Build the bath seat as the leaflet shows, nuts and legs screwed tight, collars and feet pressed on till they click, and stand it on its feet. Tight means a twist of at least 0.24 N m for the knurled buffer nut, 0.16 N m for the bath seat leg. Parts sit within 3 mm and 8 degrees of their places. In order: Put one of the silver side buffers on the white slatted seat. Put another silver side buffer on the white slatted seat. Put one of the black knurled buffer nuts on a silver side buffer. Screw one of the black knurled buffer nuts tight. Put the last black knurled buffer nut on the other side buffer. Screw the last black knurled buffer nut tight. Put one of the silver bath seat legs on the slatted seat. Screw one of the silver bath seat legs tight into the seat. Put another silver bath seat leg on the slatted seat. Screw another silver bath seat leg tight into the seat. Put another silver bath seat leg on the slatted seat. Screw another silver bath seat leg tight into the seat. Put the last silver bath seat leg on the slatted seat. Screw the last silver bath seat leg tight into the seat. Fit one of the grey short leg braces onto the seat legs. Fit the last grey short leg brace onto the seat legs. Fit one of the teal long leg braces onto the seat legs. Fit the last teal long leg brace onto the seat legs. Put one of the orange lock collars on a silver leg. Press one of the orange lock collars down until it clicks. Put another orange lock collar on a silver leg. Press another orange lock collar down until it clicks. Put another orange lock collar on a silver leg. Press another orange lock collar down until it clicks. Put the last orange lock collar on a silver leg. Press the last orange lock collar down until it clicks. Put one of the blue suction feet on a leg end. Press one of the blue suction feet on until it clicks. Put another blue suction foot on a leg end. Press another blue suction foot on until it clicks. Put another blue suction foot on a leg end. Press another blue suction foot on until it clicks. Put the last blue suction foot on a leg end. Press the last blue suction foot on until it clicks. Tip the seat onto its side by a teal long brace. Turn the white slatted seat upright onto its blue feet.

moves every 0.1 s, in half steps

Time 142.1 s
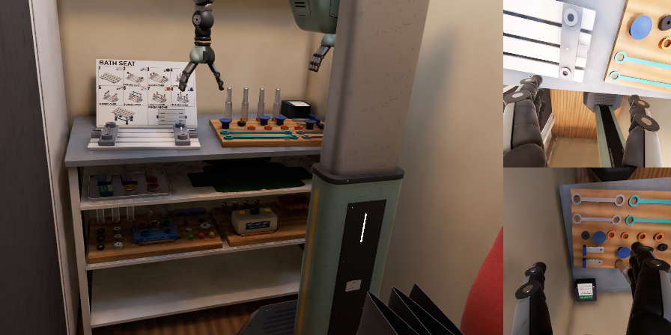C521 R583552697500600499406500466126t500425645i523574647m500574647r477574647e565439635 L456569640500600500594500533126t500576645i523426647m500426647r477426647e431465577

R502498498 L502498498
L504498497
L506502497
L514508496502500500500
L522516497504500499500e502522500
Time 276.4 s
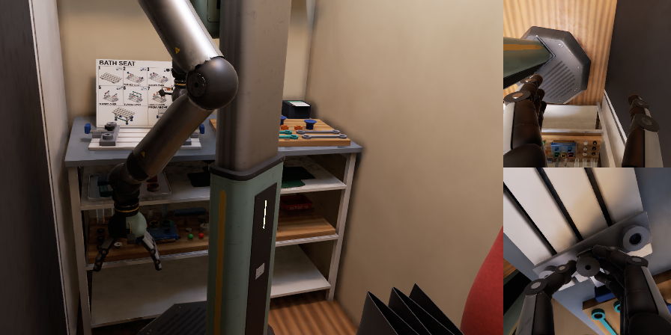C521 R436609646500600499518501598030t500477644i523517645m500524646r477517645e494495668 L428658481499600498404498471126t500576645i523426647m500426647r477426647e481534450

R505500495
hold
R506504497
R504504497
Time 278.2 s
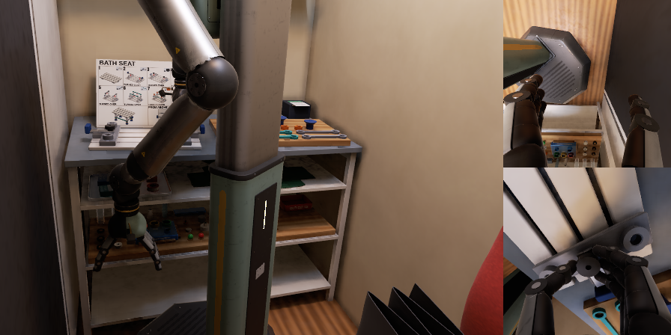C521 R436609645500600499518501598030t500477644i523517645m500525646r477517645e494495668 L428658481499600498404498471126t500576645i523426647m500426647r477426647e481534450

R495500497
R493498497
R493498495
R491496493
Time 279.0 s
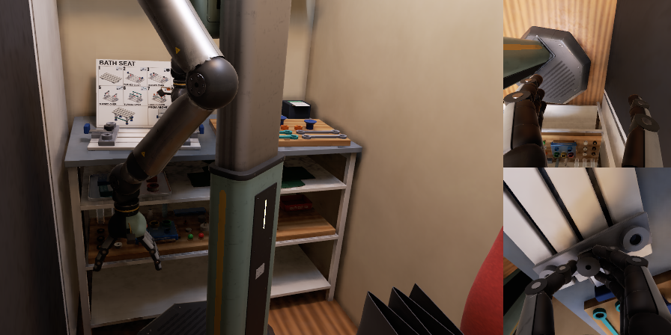C521 R435609645500600499518501598030t500477644i523517645m500525647r477517645e493496668 L428658481499600498404498471126t500576645i523426647m500426647r477426647e481534450

R500504498
hold
R498504498
R498502498
R498500500
hold
R500502500
hold
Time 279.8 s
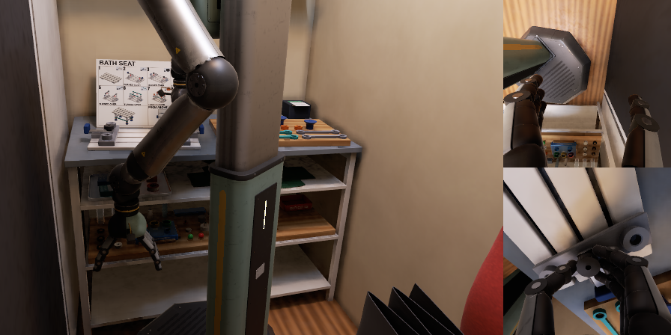C521 R435609645500600499518501598030t500477644i523517645m500525646r477517645e493496667 L428658481499600498404498471126t500576645i523426647m500426647r477426647e481534450

R500504498
R500506498
R500504500
R498500502
R498502500
R500502500
R500504500
R500504500
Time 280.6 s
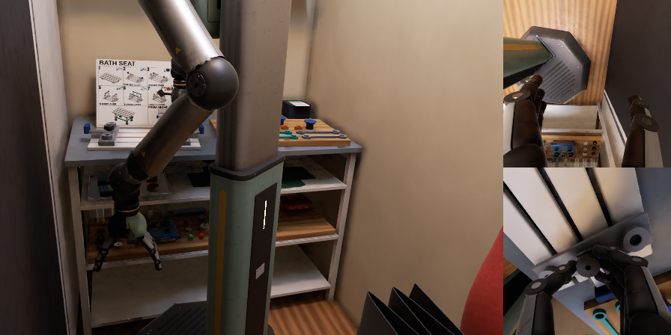C521 R435609645500600499518501598030t500477644i523517645m500524646r477517645e493496667 L428658481499600498404498471126t500576645i523426647m500426647r477426647e481534450

hold
R500502502
R499500504
R497500507
R497498509
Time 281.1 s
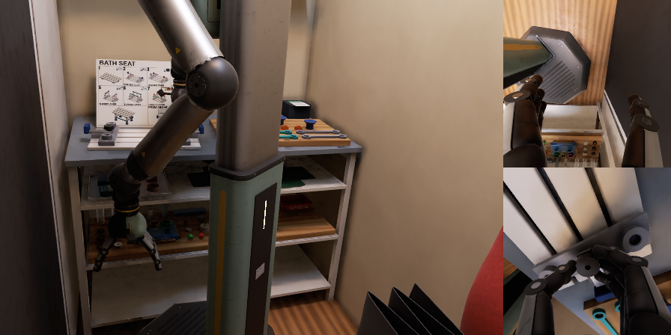C521 R435609646500600499518501598030t500477644i523517645m500524646r477517645e493496668 L428658481499600498404498471126t500576645i523426647m500426647r477426647e481534450

R500498502
R504500497
R504502497
hold
R504504497
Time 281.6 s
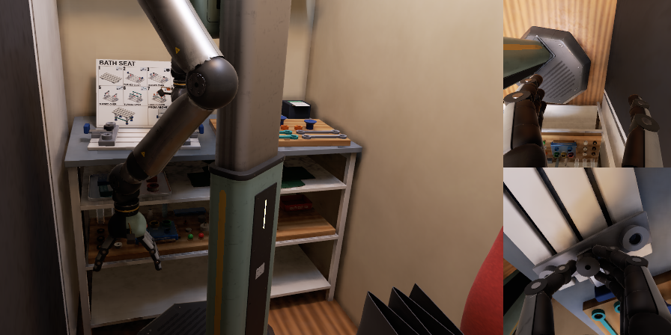C521 R435609646500600499518501598030t500477644i523517645m500524646r477517645e493495668 L428658481499600498404498471126t500576645i523426647m500426647r477426647e481534450

hold
R504502499
R506500501
R507500503
R509498503
R506498499
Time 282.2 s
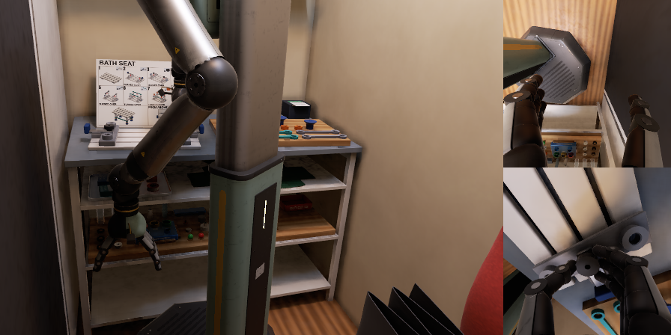C521 R436609647500600499518501598030t500476645i523517645m500524646r477517645e494495668 L427658481499600498404498471126t500576645i523426647m500426647r477426647e481534450

R504500497
R502502498
R504504497
R504506497
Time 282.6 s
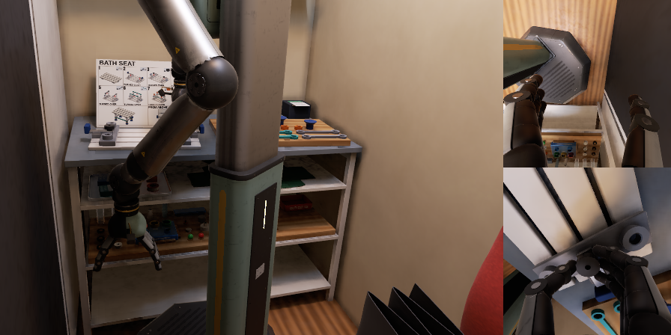C521 R436609647500600499518501598030t500477644i523517645m500524646r477517645e494495668 L428658481499600498404498471126t500576645i523426647m500426647r477426647e481534450

hold
R506502499
R506500499
R506502497
R504504497
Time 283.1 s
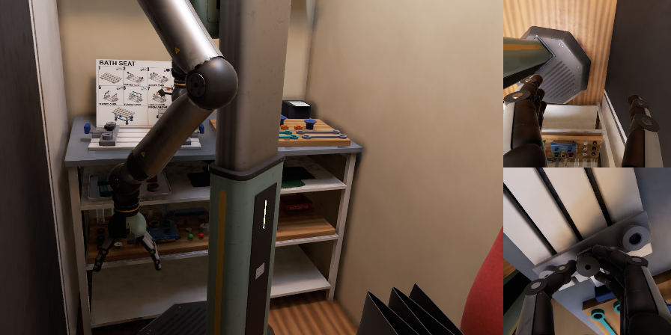C521 R436609647500600499518501598030t500477644i523517645m500524646r477517645e494495668 L427658481499600498404498471126t500576645i523426647m500426647r477426647e481534450

hold
R504506497
R504504497
R508502497
R506502499
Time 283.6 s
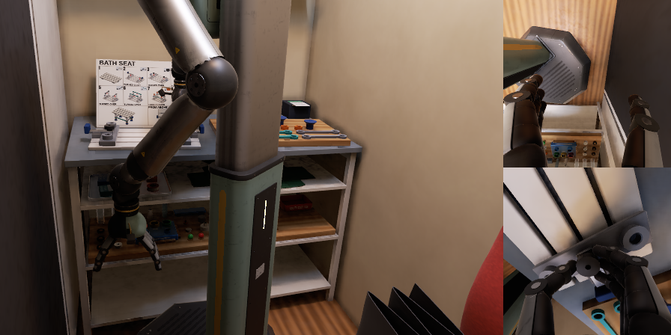C521 R436609647500600499518501598030t500477644i523517645m500524646r477517645e494495668 L427658481499600498404498471126t500576645i523426647m500426647r477426647e481534450

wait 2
R504504497
R504506497
R506504499
R508502497
R505502495
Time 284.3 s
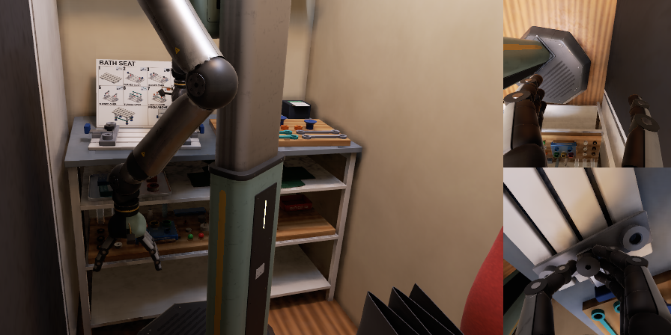C521 R436609647500600499518501598030t500477644i523517645m500524646r477517645e494495668 L427658481499600498404498471126t500576645i523426647m500426647r477426647e481534450

hold
R504504497
hold
hold
R504504497500548500500
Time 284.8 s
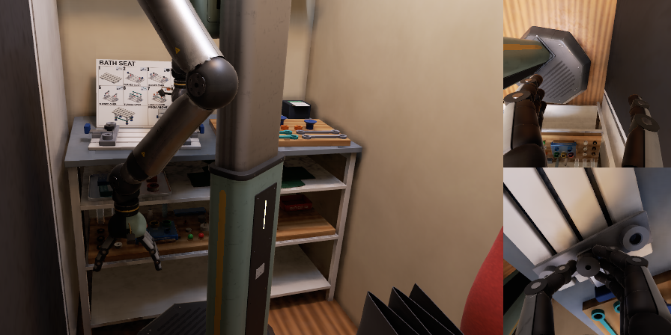C521 R436609647500600499518501598030t500477644i523517645m500524646r477517645e494496668 L428658481499600498404498471126t500576645i523426647m500426647r477426647e481534450

R502504498502596500500
R502504498502614500500
R502504498500616500500
R502504500500614500500
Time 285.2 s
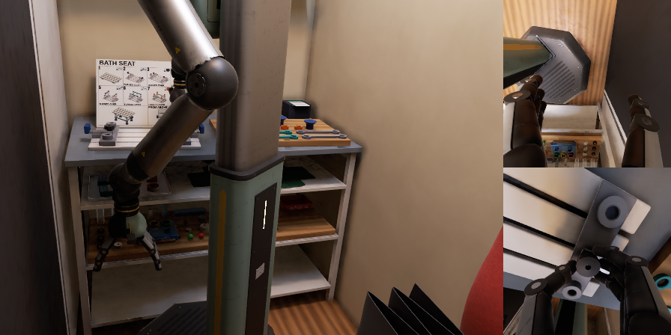C521 R435609647500600500582500557029t500477644i523517645m500524646r477517645e495498667 L428658481499600498404498471126t500576645i523426647m500426647r477426647e481534450

R502504500500616500500
R502504500502616500500
R502504502502616500500e504508497
R504504501500616500500
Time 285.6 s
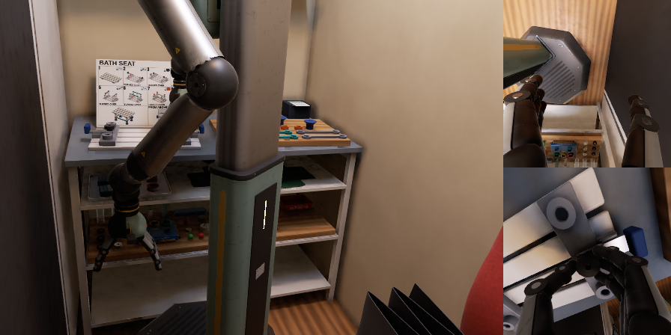C521 R435609647500600500597500475029t500477644i523517645m500524646r477517645e496500666 L428658481499600498404498471126t500576645i523426647m500426647r477426647e481534450

R504504501500618502500
R504504501502616500500
R504504501502616500500
R506504501502614500500
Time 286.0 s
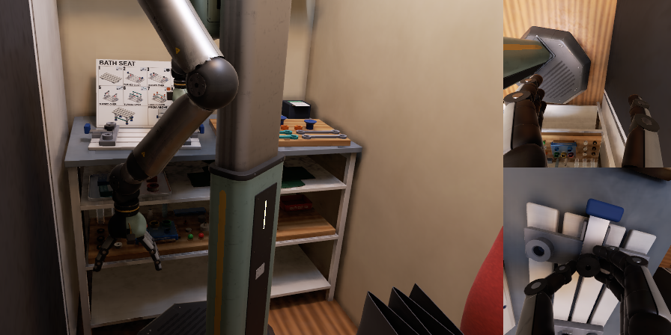C521 R436609647500600500543500410029t500477644i523517645m500524646r477517645e498503665 L428658481499600498404498471126t500576645i523426647m500426647r477426647e481534450

R506504501502616500500
R506504501502616500500e508506497
R506504501502616502500
R508504499502614502500
